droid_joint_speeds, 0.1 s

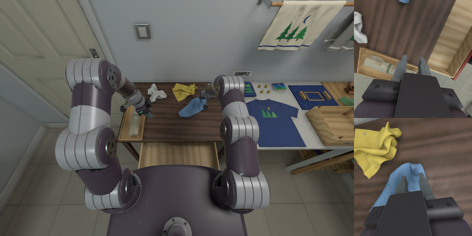R joints 0 70 4 70 2 7 -3, 674 -190 865, 50 0 -87, 0 -100 0, 31. L joints 4 23 33 93 31 29 -111, 467 159 962, 10 -24 -96, -98 -18 -6, 31. Torso joints 766. Base. Head 0 57. Camera 14 0 1628, 54 0 -84, 0 -100 0

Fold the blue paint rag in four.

[0.05, -0.28, -0.04, 0.20, -0.11, 0.60, 0.07, 0.67, 0.00, 0.00, 0.00, 0.00, 0.00, 0.00, 0.00, 0.67, 0.000, 0.000, 0.000, 0.00, 0.00, 0.00]
